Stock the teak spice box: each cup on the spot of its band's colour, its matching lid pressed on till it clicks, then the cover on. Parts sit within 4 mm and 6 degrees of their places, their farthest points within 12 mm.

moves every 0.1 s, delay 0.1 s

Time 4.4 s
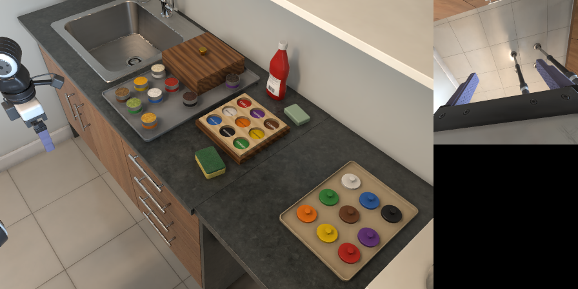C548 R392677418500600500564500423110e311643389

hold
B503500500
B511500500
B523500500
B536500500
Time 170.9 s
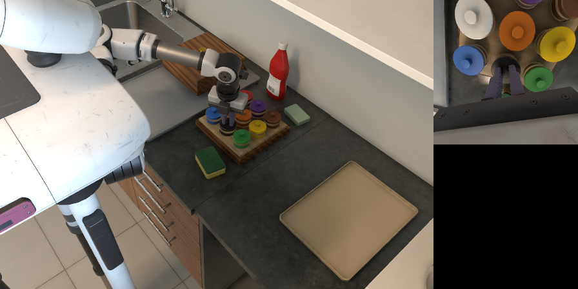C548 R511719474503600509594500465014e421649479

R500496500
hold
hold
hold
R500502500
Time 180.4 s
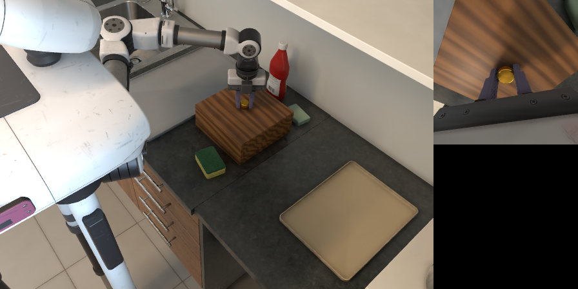C548 R524711485500600499600500499029e435646481

hold
hold
R500500500500500500500
R500499500
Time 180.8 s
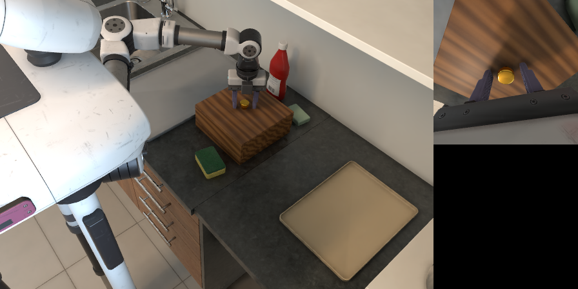C548 R524711485500600499600500500052e435646481

R500496500
R500492500
R499484498
R499476495
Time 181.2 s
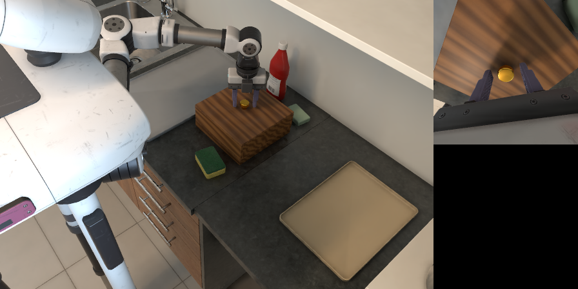C548 R524708485500600499600500500052e434644481

R500469490
R500464486
R500463482
R499466481
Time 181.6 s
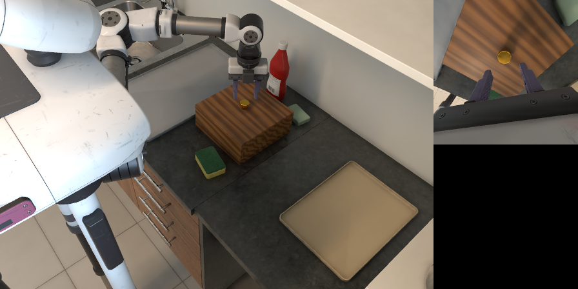C548 R524694479500600499600500500052e434637479

R499474485
R500483490e501497499
R500492496
hold
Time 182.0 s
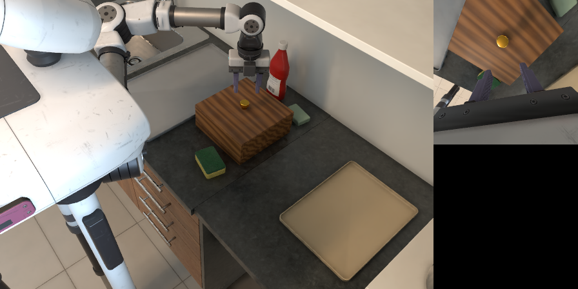C548 R524686475500600499600500500052e434634478

R500500500
hold
hold
hold
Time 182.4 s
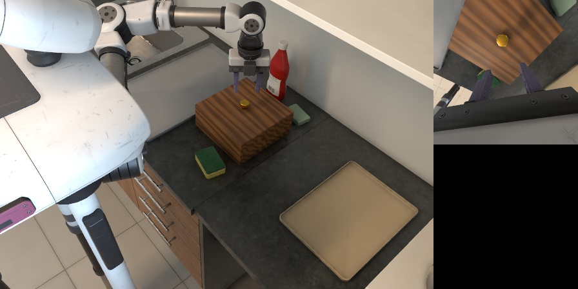C548 R524686475500600499600500500052e435634478

hold
hold
hold
hold
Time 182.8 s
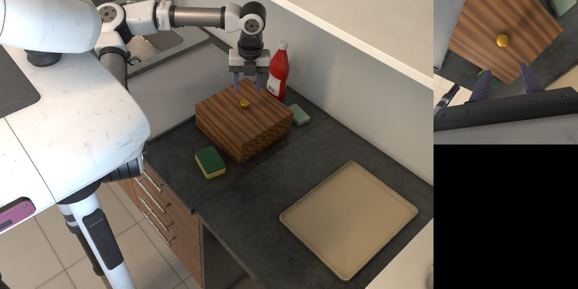C548 R524686475500600499600500500052e435634478

done
